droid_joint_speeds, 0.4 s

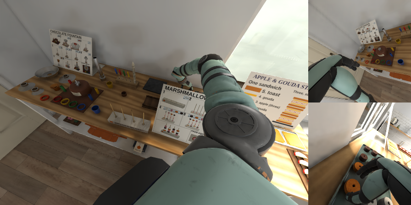R joints 74 70 -122 55 -108 79 -46, 401 -665 37, 14 -21 -97, -83 -55 0, 45, tips 13 10 105, 17 68 105, 3 69 105. L joints 136 74 -82 112 135 -107 103, 414 145 519, 0 0 -100, -100 0 0, 81, tips 13 10 103, 18 -89 104, 3 -90 105. Torso joints 265. Base. Head -39 47. Camera 107 -51 607, 46 -43 -78, -62 -78 6

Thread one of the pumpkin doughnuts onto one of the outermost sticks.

[-0.14, -0.10, 0.05, -0.16, 0.06, -0.07, 0.00, 0.59, 0.000, 0.008, 0.000, 0.000, -0.014, 0.000, 0.000, -0.015, 0.000, 0.00, 0.00, 0.00, 0.00, 0.00, 0.00, 0.00, 0.00, 0.000, 0.000, 0.000, 0.000, 0.000, 0.000, 0.000, 0.000, 0.000, 0.000, 0.000, 0.000, 0.000, 0.00, 0.00]
